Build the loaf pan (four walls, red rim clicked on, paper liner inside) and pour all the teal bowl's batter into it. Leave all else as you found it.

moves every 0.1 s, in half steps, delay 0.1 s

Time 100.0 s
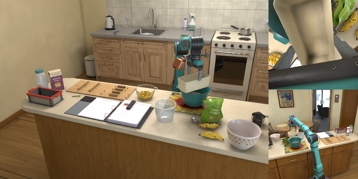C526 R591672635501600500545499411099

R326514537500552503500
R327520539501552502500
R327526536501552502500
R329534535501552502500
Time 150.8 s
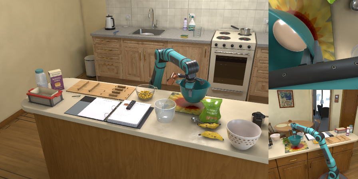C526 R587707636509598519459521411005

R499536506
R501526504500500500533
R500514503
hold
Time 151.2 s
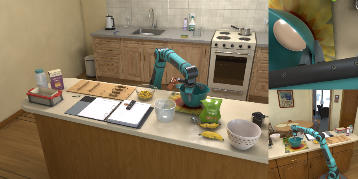C526 R587716636509598519459520411019

hold
hold
hold
R496470498
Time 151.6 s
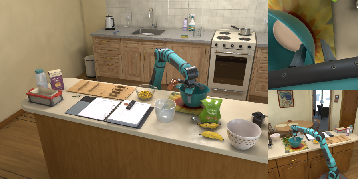C526 R588717636509598519459521411038

R493440493498500501505
R483402493496498505500
R470380499494496512517
R446380524487488526500
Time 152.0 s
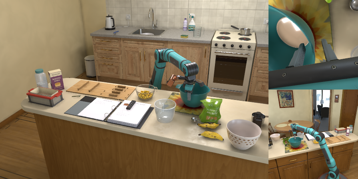C526 R586707635507598518459519411053

R423392550482480540517
R404408575481472553500
R393416588487468558514
R389426593497466561500
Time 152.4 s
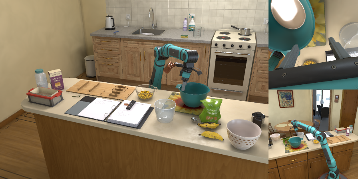C526 R574690642485598509466503406087

R388432594505466563513
R386434595511468564500
R392438593514470561506
R409446579512474552500
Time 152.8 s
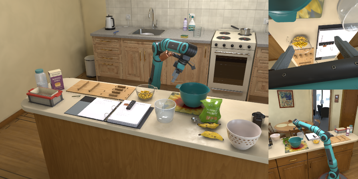C526 R556680656452587505485497401110

R432458560509480540500
R458474537505488524500
hold
R493494507501498504500
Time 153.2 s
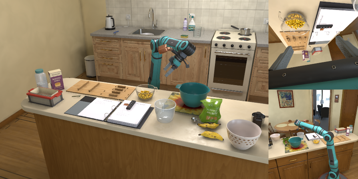C526 R545674665434575503496500400110

hold
hold
hold
hold
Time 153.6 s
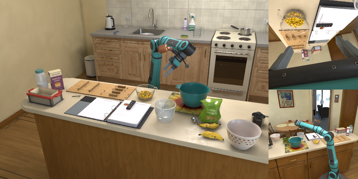C526 R545673665433574502496500400110

hold
hold
hold
hold
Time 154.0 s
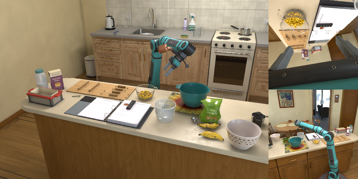C526 R545673666433574502496500400110

hold
hold
hold
hold
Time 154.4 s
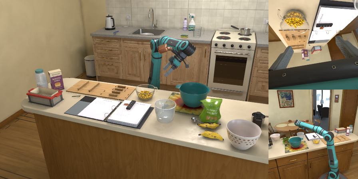C526 R545673666433574502496500400110

hold
hold
hold
hold
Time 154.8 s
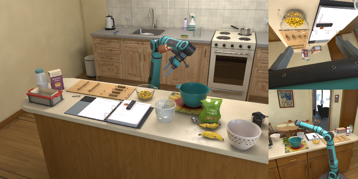C526 R545673666433574502496500400110

done
